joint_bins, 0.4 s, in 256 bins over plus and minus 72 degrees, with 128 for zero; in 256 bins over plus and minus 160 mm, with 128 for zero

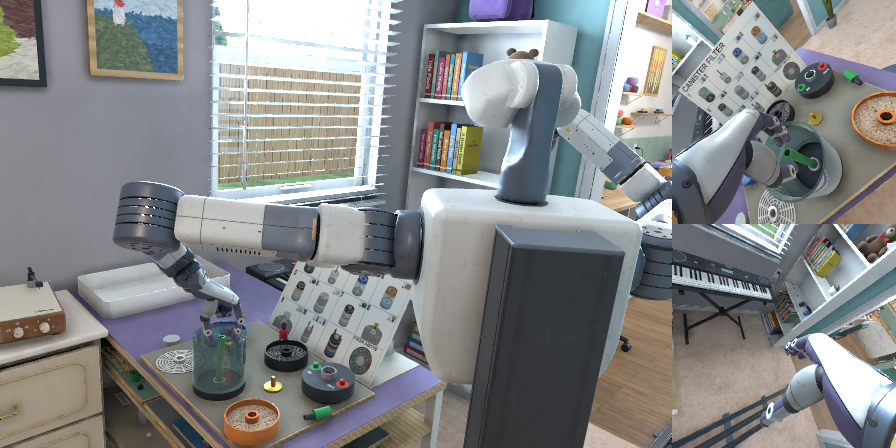R joints 94 35 -56 92 -116 103 -134, 606 -178 490, 0 0 -100, 100 0 0, 96, tips 15 -12 123, 21 106 124, 4 106 125, -13 107 122, -28 104 102. L joints 64 105 -93 97 137 -52 -89, 329 526 144, 0 0 -100, -56 83 0, 34, tips 15 -22 124, 24 -71 125, 6 -71 125, -10 -40 66, -22 -39 60. Torso joints 743. Camera -760 261 710, 97 2 -26, 4 -100 7

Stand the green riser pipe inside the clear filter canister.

128 128 128 128 128 128 128 255 128 128 128 128 128 128 128 128 128 128 128 128 128 128 128 128 127 126 127 129 130 126 91 128 128 128 128 128 128 128 128 128 128 128 128 128 128 128 128
